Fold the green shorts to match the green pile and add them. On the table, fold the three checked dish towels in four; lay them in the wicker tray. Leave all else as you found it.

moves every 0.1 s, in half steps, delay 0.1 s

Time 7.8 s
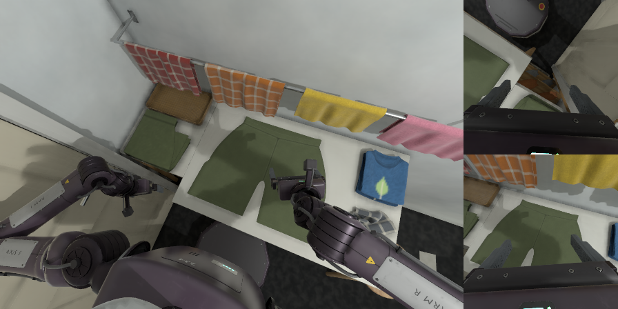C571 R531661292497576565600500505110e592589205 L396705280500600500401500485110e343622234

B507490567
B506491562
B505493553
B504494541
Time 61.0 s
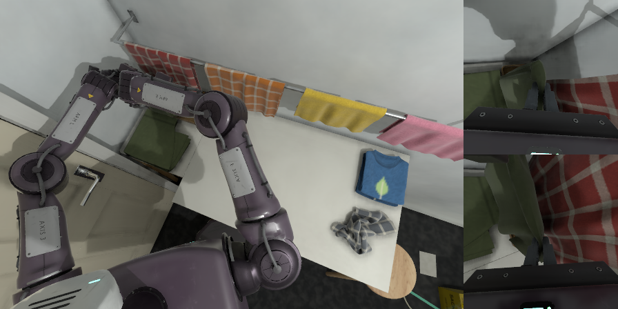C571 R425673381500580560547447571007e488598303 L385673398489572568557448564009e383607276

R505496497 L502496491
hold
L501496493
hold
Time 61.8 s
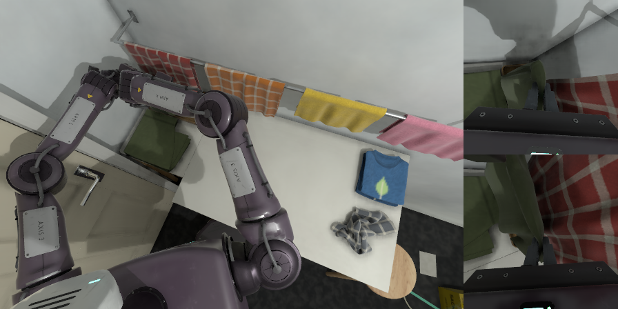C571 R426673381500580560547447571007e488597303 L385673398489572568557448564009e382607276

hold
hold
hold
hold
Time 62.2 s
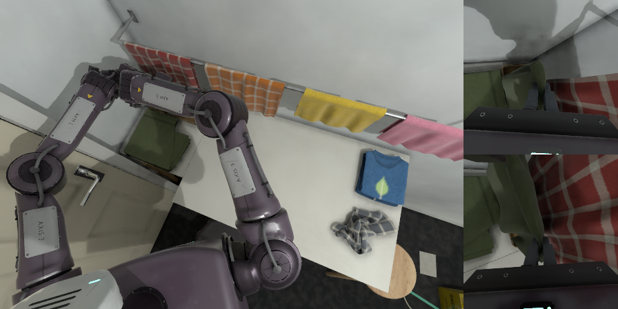C571 R426673381500580560547447571007e488597303 L385673398489572568557448564009e382607276

hold
hold
hold
hold
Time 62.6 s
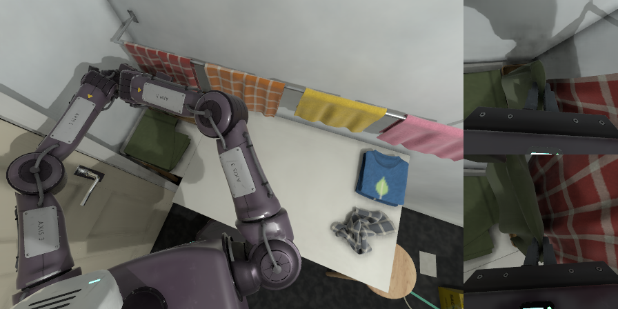C571 R426673381500580560547447571007e488597303 L385673398489572568557448564009e382607276

hold
hold
hold
hold
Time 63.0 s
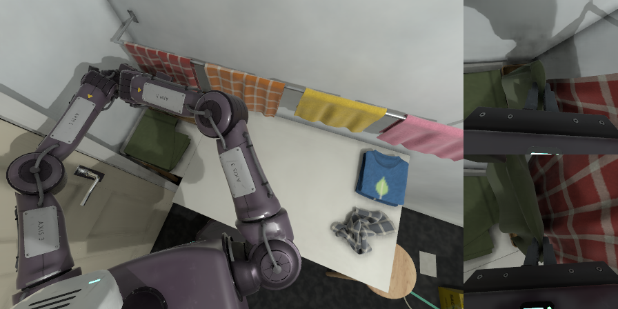C571 R426673381500580560547447571007e488597303 L385673398489572568557448564009e382607276

hold
hold
hold
hold
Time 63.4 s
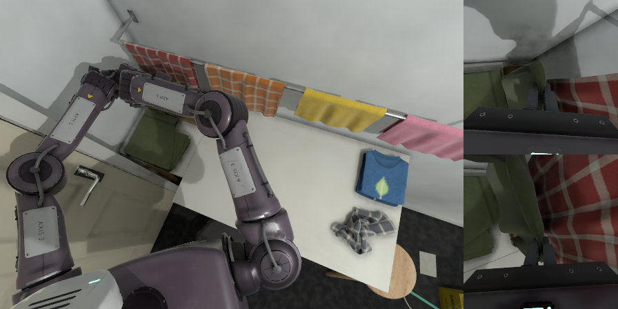C571 R426673381500580560547447571007e488597303 L385673398489572568557448564009e382607276

hold
hold
R498506493500500500500 L495506490500500503500
R492516491 L491516486499498504500
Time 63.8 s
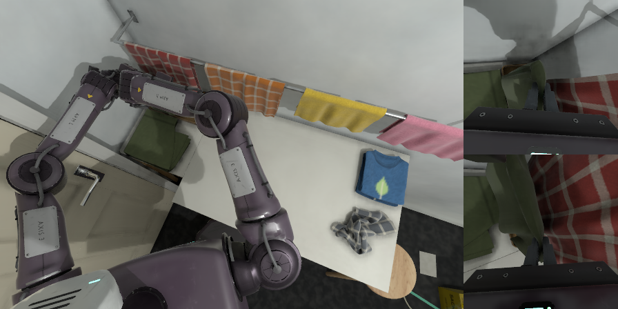C571 R426673381500580560547447571007e488597303 L385673398489572568557448564009e382607276

R489524485499500502500 L488524484497498503500
R487528481497500503500 L485528481496498502500
R486530477497498503500 L486530477496496505500
R488528474497498503500e487514499 L488530474495496506500
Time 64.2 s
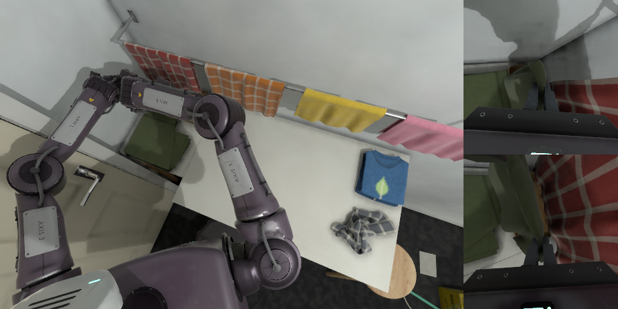C571 R423679378499581558547449572007e487600303 L381679395487574566557451566009e381608276

R491528474 L490528472493496505500
R493528475497500503500 L490528472495496503500
R493534481 L493532478497498503500
R495536488499498502500 L495536485497498503500
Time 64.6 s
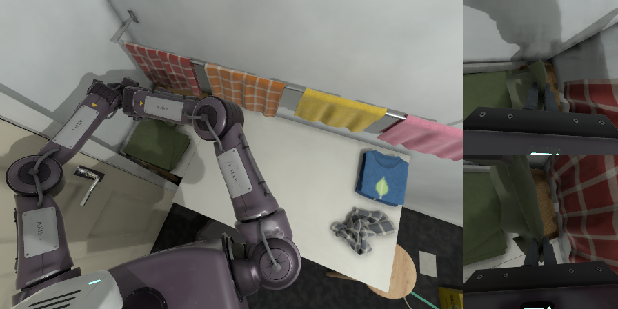C571 R420686373497582556548451573007e486603303 L379687390483576563556455570009e379610275

R498538490499498502500 L496538489e508542507
R499536492 L498538490499498502500e505546504
R496532486499500502500 L493532486497498503500
R495528482497500503500 L493526481496498505500
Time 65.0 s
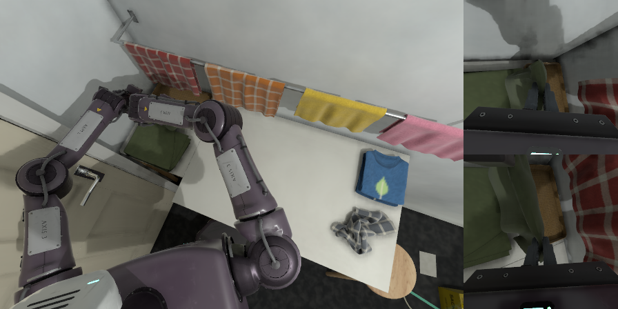C571 R419695371496583556547453574007e485607304 L378696389481577561556457571009e378616275

R490520475497498503500 L488518474495496506500
R488518468496498505500 L485518466495494506500
R485516463496498505500 L483516461493494505500
R483516461495498503500 L482516460492496506500
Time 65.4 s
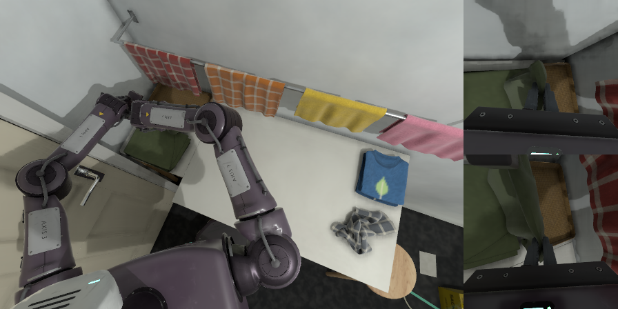C571 R416700366493584553548456576007e484610304 L375700383476578557555462575009e376617275

R485518463495498503500 L485518463492496506500
R486520467496498505500 L485520466492494506500
R489522470496500505500e493512496 L488522468493494505500
R491524471496500505500e490512496 L491524471493496505500
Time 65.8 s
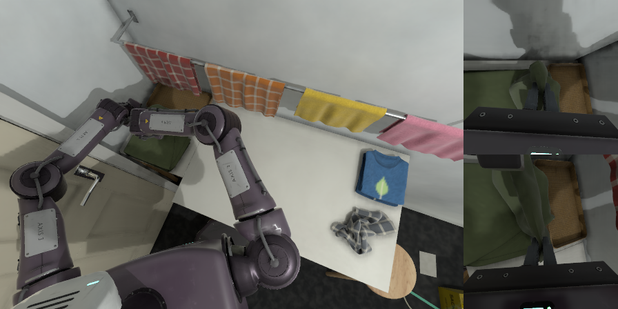C571 R412705359490586550548460578007e484613304 L371705376471581552553469579009e373617274

R494520476 L491520476496498505500
R498514485499498502500 L495512485497498503500
R499506492 L498506490
hold
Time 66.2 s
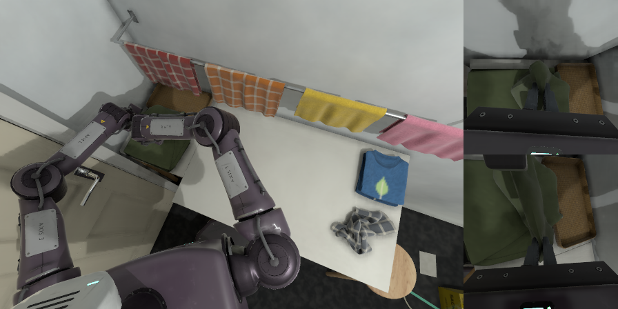C571 R410709355488587549548462579007e483614304 L369709372469582549552472581009e373618273

hold
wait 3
R503496500 L501496498
hold
hold
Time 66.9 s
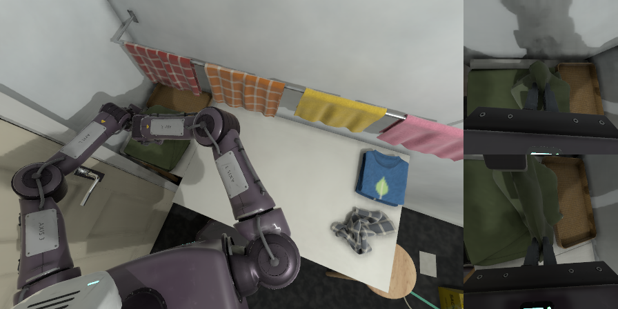C571 R410709355488587549548462579007e483615304 L369709372469582548552472581009e373618273

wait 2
R499502489499500502500 L498502490497498503500
R494508479497500503500 L493508481496496505500
R491514474496500502500 L491514474496496505500
R488518471496498502500 L487518470495496506500
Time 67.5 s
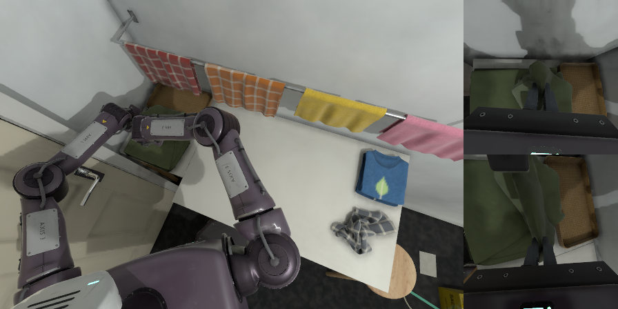C571 R410710354488587548548463580007e483615304 L369710371467582547552474581009e373619273

R487522470496498505500 L485520468493496505500
R488522468496498505500 L485520468493494505500
R489522470496498505500 L488522468493494505500
R488522471496498505500 L488522468495494506500
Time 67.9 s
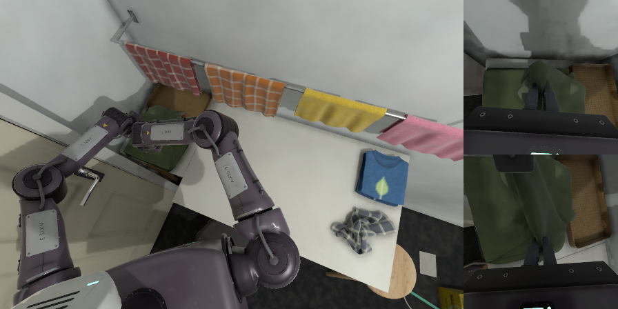C571 R406715347485588545548467581007e482618304 L365715365463583542550480584009e372620273

R490522472496498505500 L488522471495496506500
R491522471 L488522471493496505500
R491522471497498503500 L488524471493494505500
R490524472495498503500e485516492 L490524472495494506500
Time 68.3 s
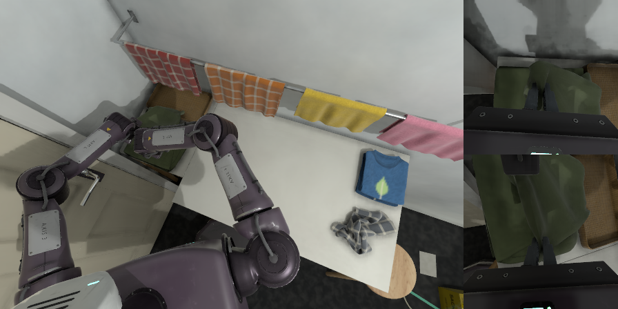C571 R403721341482589542547470583007e481622303 L362721359458583537547486587009e371623272

R491526474495498503500 L491524474495496506500e504532498
R491524474497498503500 L490524472493496505500e501536496
R492526472497498503500 L488528471493496505500
R493526475497500503500 L491526474495496506500
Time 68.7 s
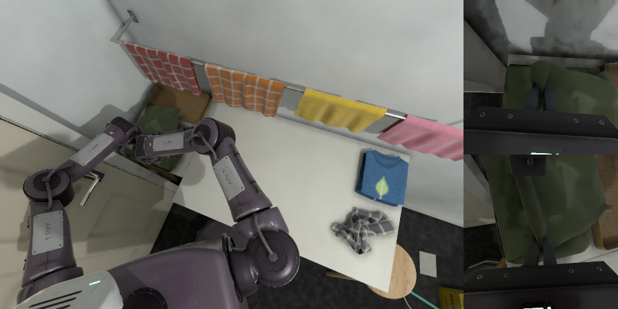C571 R401727336480590539547474585007e479625302 L360727353454583531545491589009e370628272

R493526475496500505500 L494526473496496505500
R493526475496498505500 L491526474496496505500
R493526475497498503500 L491526474493494505500
R493526475497498503500 L491526474493494505500
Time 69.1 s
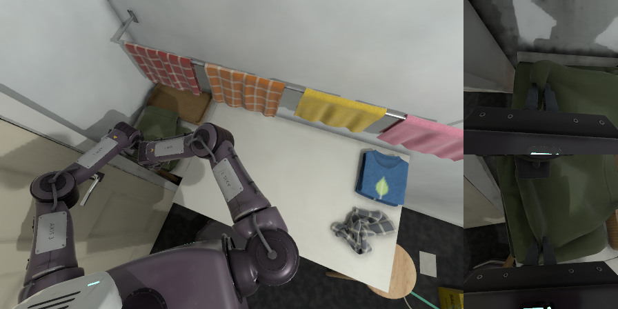C571 R398733330477590537547477586007e478630301 L357733348451583527542496591009e371632271

R494520479497498503500 L493522478
R496516483 L493518481496498502500
R498512487 L493518483
hold
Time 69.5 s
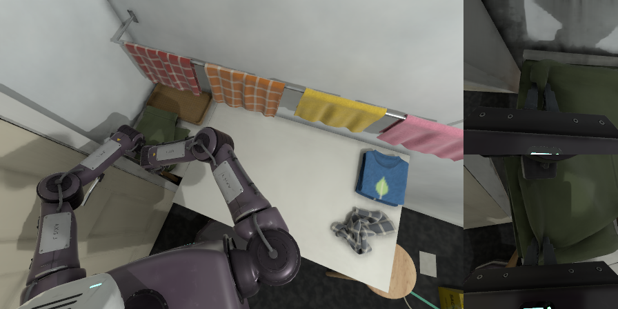C571 R397737327475590536546478586008e477633300 L357736345449582524540498592010e372634271

R499510492
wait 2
R499502492 L495506488
R499496492 L493500486
R498494490 L493496486496500502500
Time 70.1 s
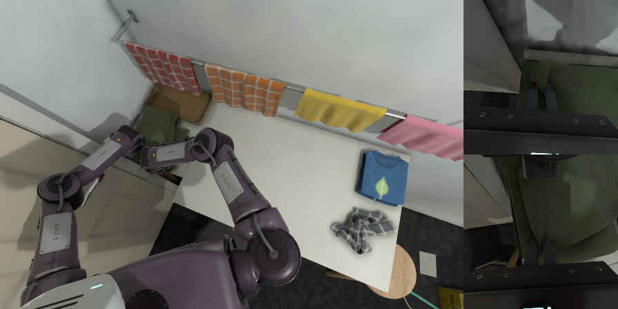C571 R397737327475590536546478586008e477633300 L357736344449582524540498592009e372634271

R498494490497500500527 L493494486496500502525
R499496492
hold
L500498494
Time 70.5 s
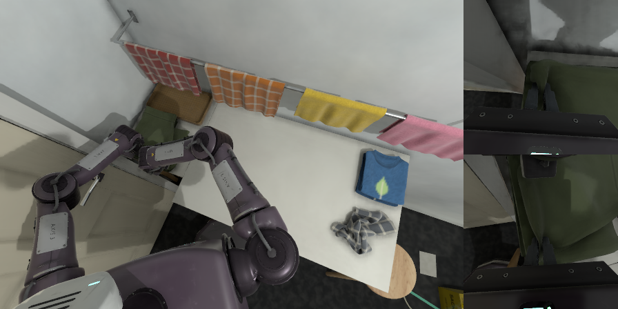C571 R396736326476590535546479586007e477632300 L355735343449583522540500592009e370633271

hold
hold
hold
hold
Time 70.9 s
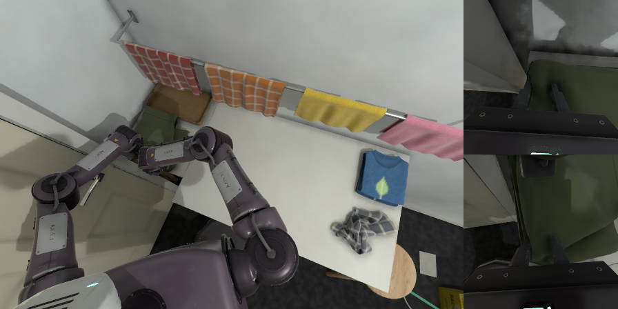C571 R396736325476591535546479586034e477632300 L355735342448583522540500592034e370633271

hold
hold
hold
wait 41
R505480497e500484503 L508480497
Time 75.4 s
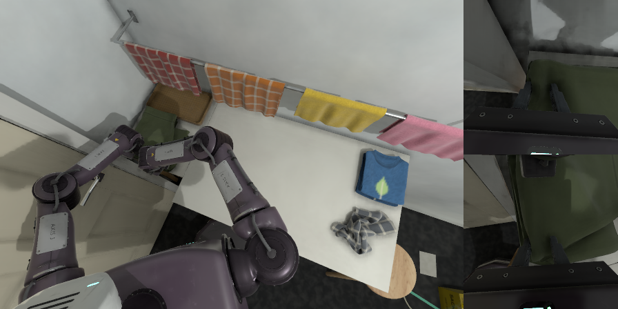C571 R396736325476591535546479586034e477632300 L355735343448583522540500592034e371633271

R511462494e508472509 L512462495
R515448492e515466513 L518448495
R519444487500502500503 L524444491501498498503
R525444490500504497500 L528444495505496494500
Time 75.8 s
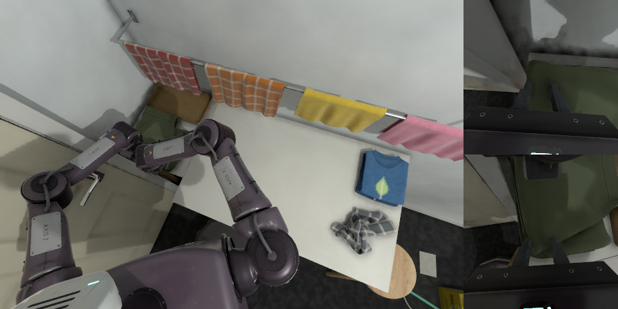C571 R398727324475590535546479586034e479627302 L358727342448583522540500592034e368628271

R531448492500506494505 L531450498508494488505
R535450496499508492500 L536452502509492487500
R541452499499508492506 L540456503509492487503
R547454501501508493500e520466507 L546458508508492485500e502480504
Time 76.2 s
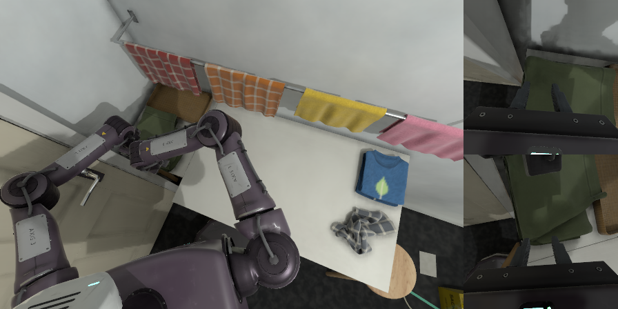C571 R405716323481592536549477584043e484619304 L365716342455586525535491593042e364622269

R554456505501508493503 L546458511508492485503e506480505
R560458507501508493500 L552460513510492485500
R564460508501510493500 L555464516510492485503
R569464509499510492500 L558468519509492487500
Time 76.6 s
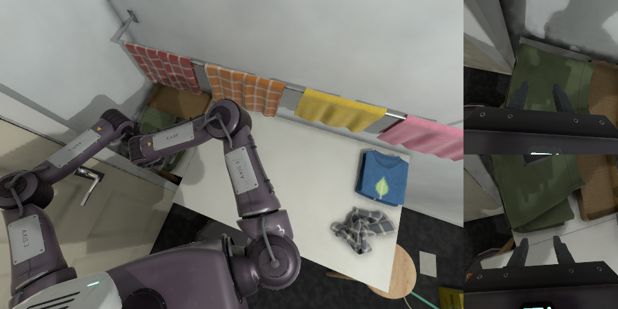C571 R417706324488592537553474581046e491612306 L376708345463588529527481594048e363617269

R569468512499508492504 L558474519509494487500
R557476510500506494500 L548480515506496490500
R540484506500504497500 L533486510504496493500
R523492501 L517494504
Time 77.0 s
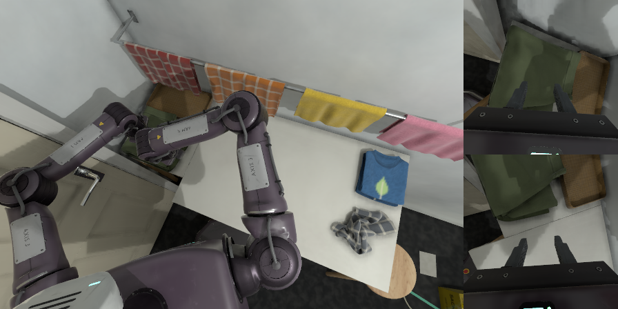C571 R430700327495593538556472578050e500607308 L387703349470590532521473594048e366616270

L507498498501500498500
hold
hold
hold
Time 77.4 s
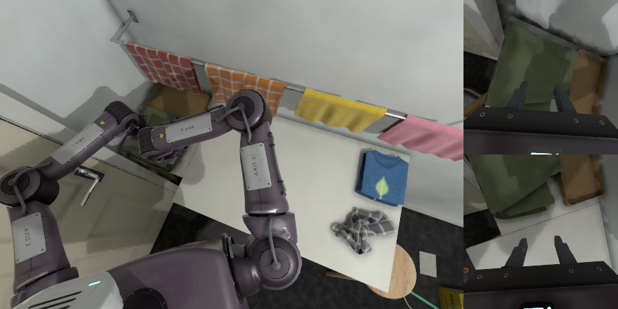C571 R432700327495593537556471578050e502607308 L388702350471590533520472594048e367616271

hold
hold
R501500498
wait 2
R500498497
hold
R500488500503500500500e494490498 L500486500503502500500
R500468503507500498500e490472494 L499466502506508500500
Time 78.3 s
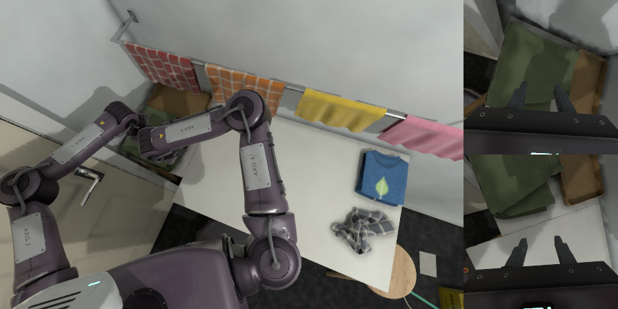C571 R432700327495593538556471578050e502607308 L388702350471590533520472594048e367616271

R498448506511498496500e482450487 L496444505511514499500
R498432509512496495500e486438483 L495426509514520499500
R497424513515496495500e486432477 L495418512514522499500
R498422517515496495500e485438474 L497418516515522498500
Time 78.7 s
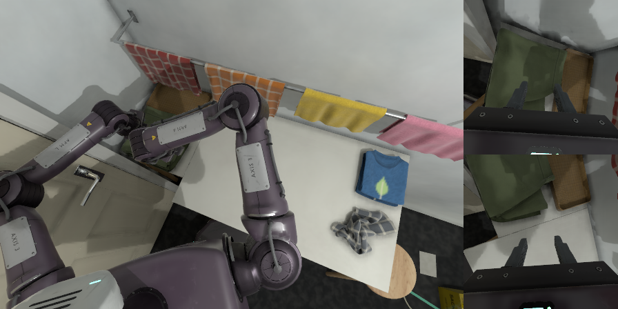C571 R431690329497590544554465576050e500596305 L387691352475587542530465589048e360611266

R499424520515496495500e488444474 L497420519517522499500
R499426523515498495500e487442470 L499420520516522500500
R499424526515498495500e489448470 L500420521515522498500
R499424526515496495500e492450467 L499422523515522498500
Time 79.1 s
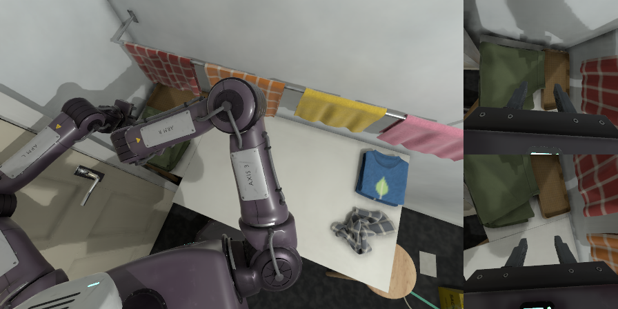C571 R430673334499584554551454573050e497582299 L386673356484581556544455578048e353604259

R499426526514498496500e493452465 L497424521514518499500
R500426527511500496500e494464471 L499424523513512501500
R501428530508502497500e494468473 L497426524510508501500
R502428534508502497500e489464467 L498428530508504499500
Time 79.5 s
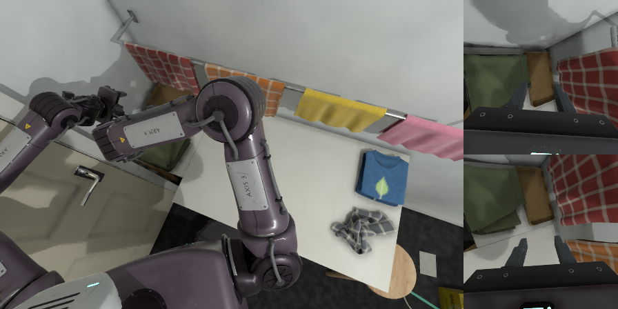C571 R429657340501578563548445568050e496572291 L385656361493575566553447566048e349600254

R503428540508502497500e488472471 L499428534508504499500
R503430540508502497500e490484481 L501428535508504499500
R503430542510502498500e491490486 L501428538508504499500
R503430545510502498500e486494488 L503430540510504501500
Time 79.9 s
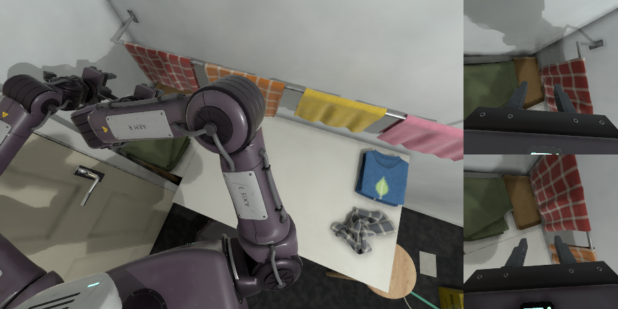C571 R429641349504574567547439564050e494565285 L384641369496571570555443561048e352595255

R504440541507504498500e484496491 L504440535508502499500
R505454531504502498500 L502454525507502498500
R504472517504500498500 L501472514
L502488504
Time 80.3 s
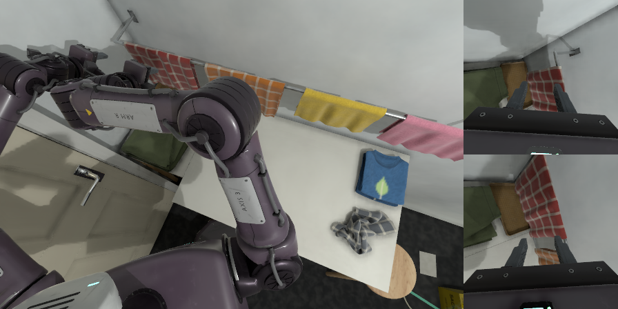C571 R429628358507571570547436560050e493563282 L384628377498567575556439556048e356591257

L504496498502500501500
hold
hold
hold
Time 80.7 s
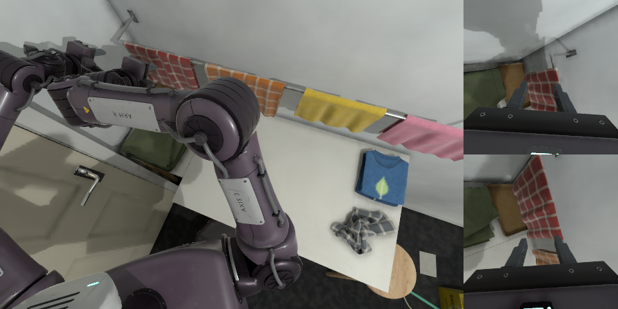C571 R429627359507570571547435559050e492563282 L384627378498566575556439555048e357591257

hold
L504502498
hold
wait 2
R511504509500500497497 L508502509500496497500
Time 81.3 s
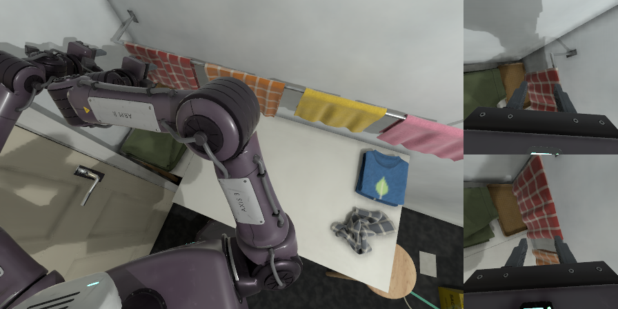C571 R429627359507570571547435559050e492563282 L384627378498566575556439555048e357591258

R520510523500498494495 L513508525501494493496
R526516534499496492500 L518516537501492490500
R530518542498496490500 L520520544499490489493
R533518545498496490497 L523520547499490489500
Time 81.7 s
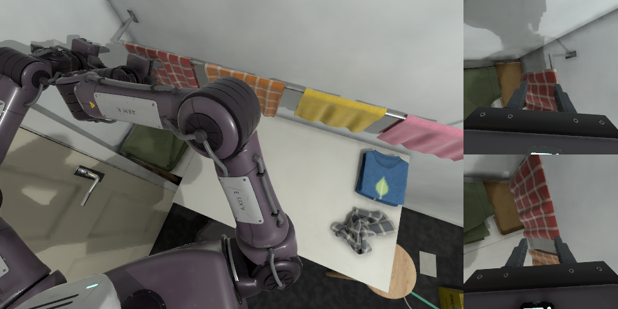C571 R432628362508570571544433560049e493564284 L386628382498566575552436557048e361592262

R534520540499496489494 L522516545501490487500
R532518539499496489500 L520516544501490487497
R531518540499496489497 L518518543501490487494
R530516539501496490500 L518518540502490489500
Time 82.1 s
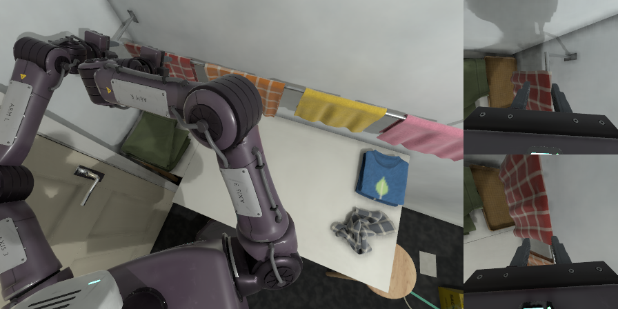C571 R439634373513570570535431563039e493568287 L391634394499567574540432562039e373596270

R528516535499496492500e500530524 L517520539501490490500
R525512530499496492500 L511522530501490490500e620532530
R520510520500498494500 L511514518501494493500e593530518
R512504511501500496500 L510494506e562526509
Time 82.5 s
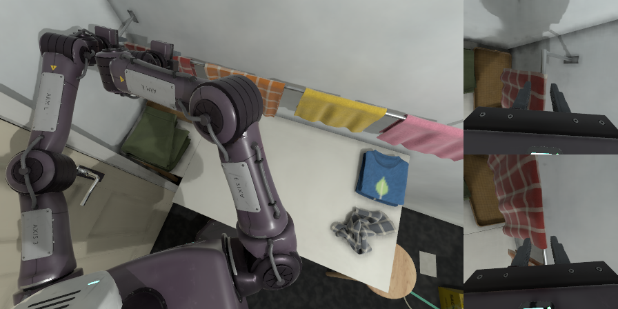C571 R445638382516569570528429564036e494572291 L394639404499567574529429565035e394602277

R504500501501500498497 L507490492e530518505
hold
hold
R498500496500500500497
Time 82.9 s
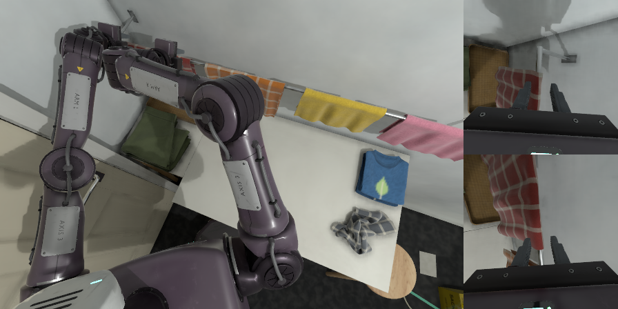C571 R447638384516569571527428564036e494573292 L395638407499567574528429564035e402604278

R500500497500500500497
hold
L502498489
hold
